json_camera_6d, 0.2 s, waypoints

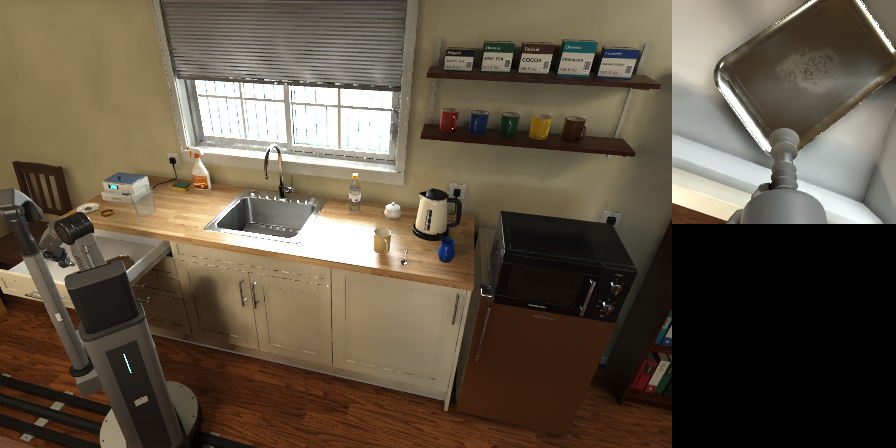R -1219 186 1954, 3 46 89, 93 -33 14, 40. Base. Camera 1288, -1 -86 -51
{"arm": {"position": [-1.219, 0.186, 1.954], "rotation": [-0.360, -0.822, 0.441, 0.932, -0.332, 0.143], "gripper": 0.040}, "base": [0.000, 0.000, 0.000]}

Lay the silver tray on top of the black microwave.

{"arm": {"position": [-1.231, 0.173, 2.002], "rotation": [-0.300, -0.806, 0.510, 0.953, -0.225, 0.204], "gripper": 0.040}, "base": [0.000, 0.000, 0.000]}
